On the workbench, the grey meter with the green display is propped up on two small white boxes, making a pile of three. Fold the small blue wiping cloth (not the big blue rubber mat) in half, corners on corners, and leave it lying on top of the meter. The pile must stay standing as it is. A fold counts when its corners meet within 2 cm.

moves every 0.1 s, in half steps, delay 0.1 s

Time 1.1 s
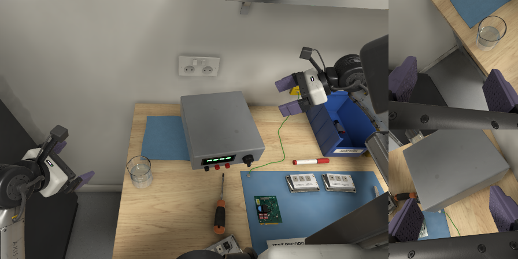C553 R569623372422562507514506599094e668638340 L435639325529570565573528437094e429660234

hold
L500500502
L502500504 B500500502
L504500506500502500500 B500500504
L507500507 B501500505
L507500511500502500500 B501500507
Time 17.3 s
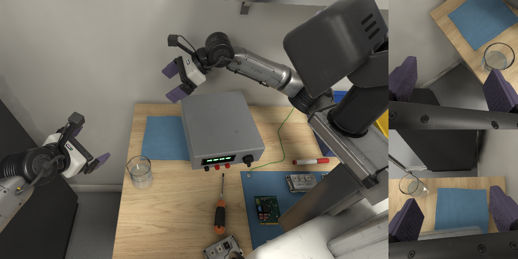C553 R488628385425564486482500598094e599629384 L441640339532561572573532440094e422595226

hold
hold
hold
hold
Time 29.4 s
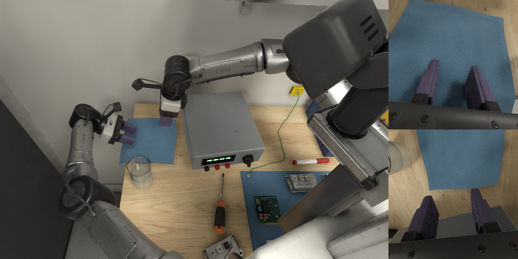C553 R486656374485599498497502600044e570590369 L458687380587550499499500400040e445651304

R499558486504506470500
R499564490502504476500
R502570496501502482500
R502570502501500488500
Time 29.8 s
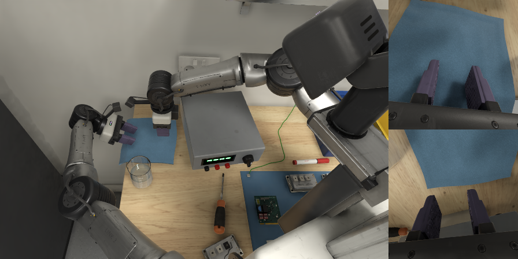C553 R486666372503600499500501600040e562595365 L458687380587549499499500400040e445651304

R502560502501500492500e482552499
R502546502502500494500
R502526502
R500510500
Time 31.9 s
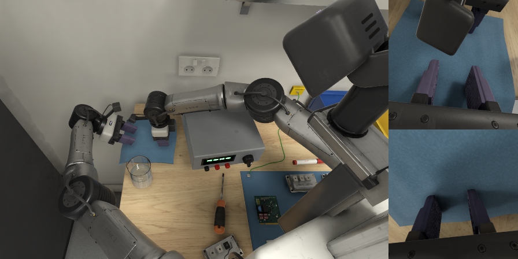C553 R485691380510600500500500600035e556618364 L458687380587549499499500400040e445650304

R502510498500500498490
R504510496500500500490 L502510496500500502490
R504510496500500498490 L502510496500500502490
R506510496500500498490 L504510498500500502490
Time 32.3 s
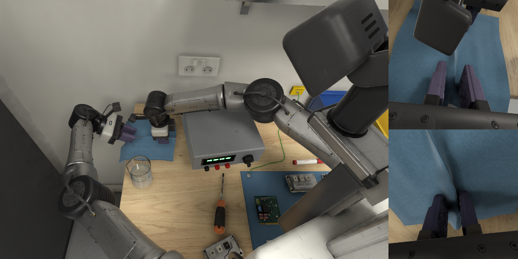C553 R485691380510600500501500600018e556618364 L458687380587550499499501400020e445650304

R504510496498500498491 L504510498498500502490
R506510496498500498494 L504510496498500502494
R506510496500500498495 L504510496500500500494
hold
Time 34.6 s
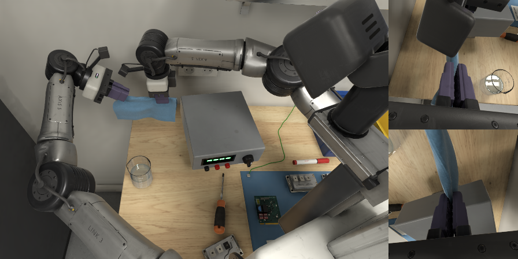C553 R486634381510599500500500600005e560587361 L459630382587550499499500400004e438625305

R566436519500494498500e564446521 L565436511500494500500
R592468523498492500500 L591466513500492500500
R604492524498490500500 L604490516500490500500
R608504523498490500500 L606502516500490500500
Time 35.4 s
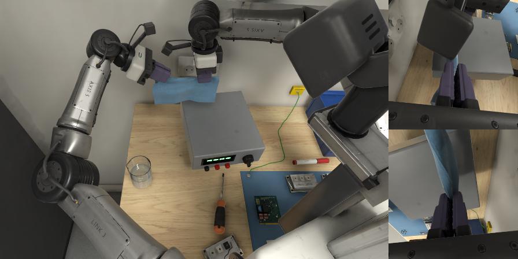C553 R521623389510599501489500599005e600575375 L494619387586551509511500401004e441626308

R598504524498490498500e593498513 L597506514502490500500
R580504518500492500500e575496506 L579504512500492500500
R555502512500494500500 L555502508500494500500
R529500506 L528504504
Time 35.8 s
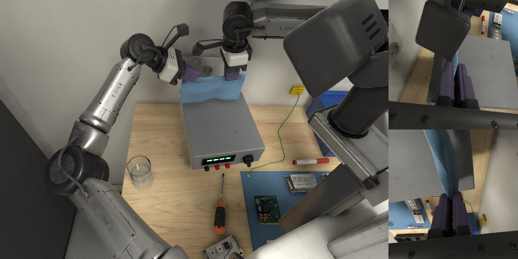C553 R538624393510599502483500599005e613574376 L511620389585550514516500401004e444627312

R510500503
hold
hold
L498500500
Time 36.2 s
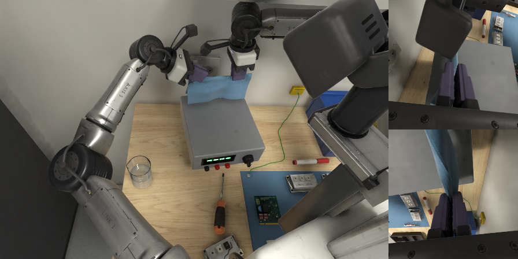C553 R542624394510599502482500598005e617575377 L515620390585550515517500401004e445627313

hold
hold
hold
hold
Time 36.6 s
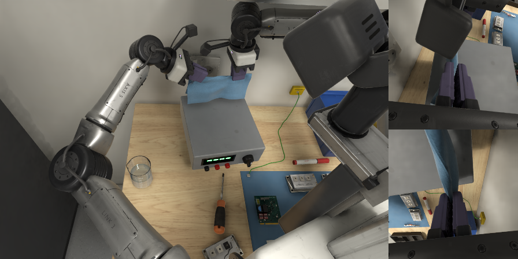C553 R542624394510599502482500598005e617575377 L515620390585550515517500401004e445627313

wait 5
R501518490 L499516490
R502534478 L500534478
R505540465 L503542464
R509536459 L507536457
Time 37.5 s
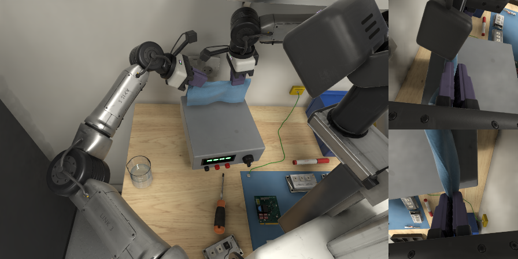C553 R542629391510599502482500598005e617576377 L515625387585550515517500402004e444629311

R510532455 L506532455
R510530455 L506530455
R508528455 L508528453
R508528455 L508530453
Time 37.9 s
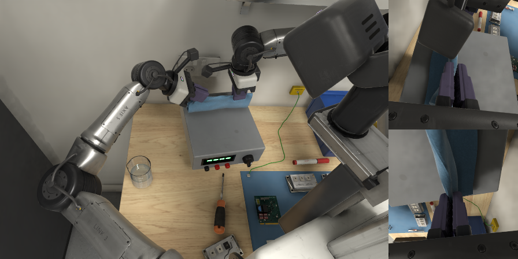C553 R544635382510599502482500598005e620577378 L517631378585550515517500402004e439634305

R508528455e502498498 L506528455
R509528457 L506528455e479510468
R509526457 L507526457
R509524457 L507524457
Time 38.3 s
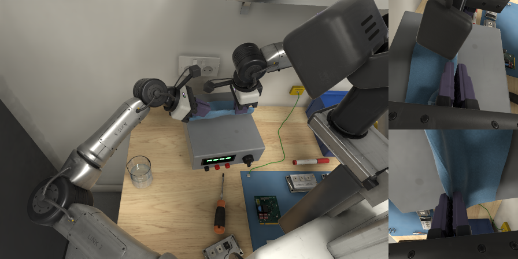C553 R545641373510599502482500598005e620577378 L519637369585550515517500402004e435638298

R509520463 L507522463
R508514469 L506516469
R506510475 L504510474
R504508478 L502508476
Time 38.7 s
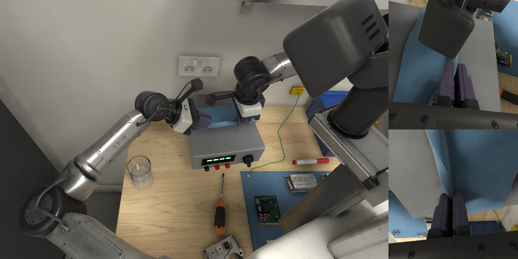C553 R547645366510599502482500598005e620577378 L520641362585550515517500402004e432640293

R503506486 L501506484
hold
hold
hold
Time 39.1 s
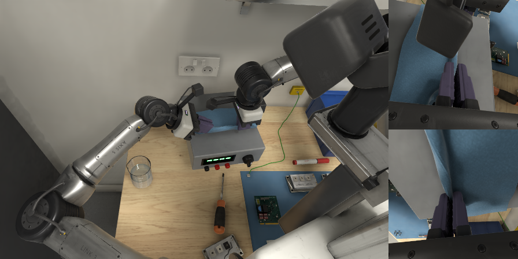C553 R547646363510599502482500598005e620577378 L520642359585550515517500402004e431641291

R500500500500500500519 L498500500500500500520
hold
hold
hold
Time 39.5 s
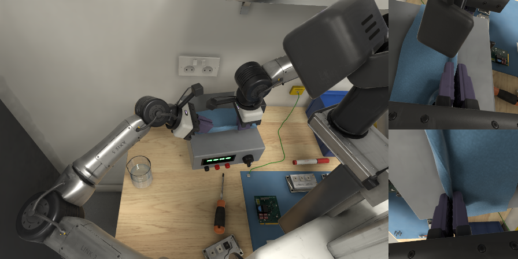C553 R547646363510599502482500598011e620577378 L520642359585550515517500401016e431641291

hold
hold
R500488500 L502488498
R500470498 L502470498
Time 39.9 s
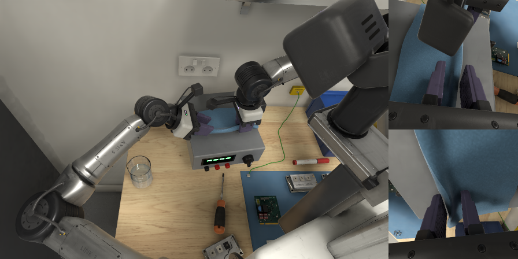C553 R547646363510599502482500598024e620577378 L520642359585550515517500402024e431641291

R504456500498500504507 L496456496500500502507
R512454503497500514500 L486454497
R523462508496500524517 L476462500498500504516
R527474512495500533500e588514493 L468476503498500506500
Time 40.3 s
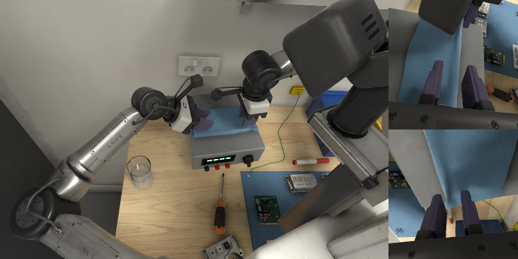C553 R549637364504600500482500598024e625575377 L518633358585551515517500402034e430637292

R529482514493500535525 L464484503498500506511
R529484514493500537500 L464488503498500506500
R529484514493500537516 L464488503498500506510
R529484516493500537500 L466486503498500506500
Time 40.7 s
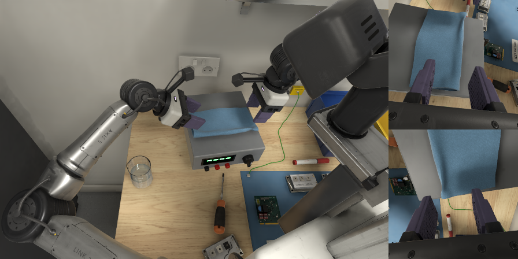C553 R555633366479598496482500598054e643580375 L511630359582555515517500402054e429633290

R527482516493500535509 L466486503498500506510
R529482514493500535500 L464488503499500508500
R529482514493500537510 L464488501499500508510
R529482516493500537500 L464488501500500506500
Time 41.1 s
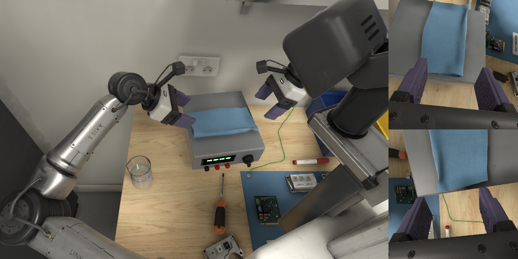C553 R561629369455589492482500598072e661590371 L504627359579559514517500402072e427630288

R529480516493500537511 L464488503498500506510
R529480516493500537500 L464488503498500506500
R529482514495500535507 L466486503498500506508
R525484512494500531500 L470488502498500506500
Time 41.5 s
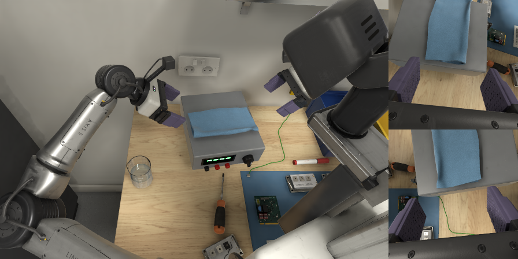C553 R567625373433573488482500598092e676600364 L497625360577562514518500402091e426628287

R519490509496500520500 L478492502
L490496501500500502500
R502498502
R500500500500500500500
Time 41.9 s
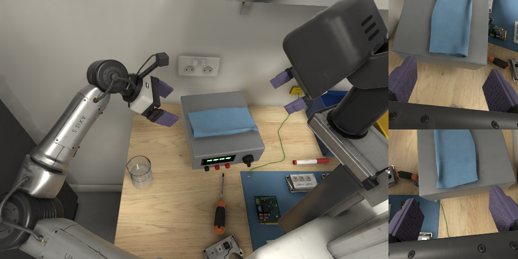C553 R570624374425565486482500598094e683605359 L493623360575564513518500402094e426626286

hold
R500500500
hold
hold
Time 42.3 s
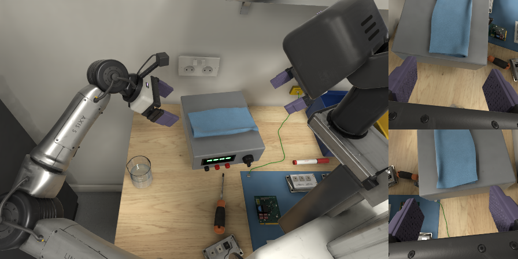C553 R570623374425564486482500598094e683605359 L493623360575564513518500402094e426626286

hold
hold
hold
hold
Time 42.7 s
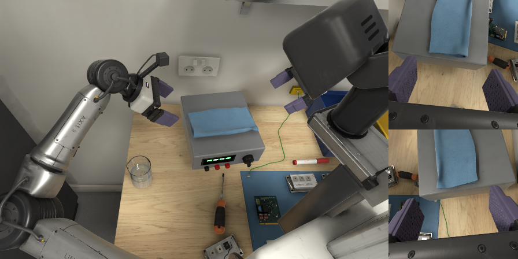C553 R570623374425565486482500598094e683605359 L493623360575564513518500402094e426626286

done
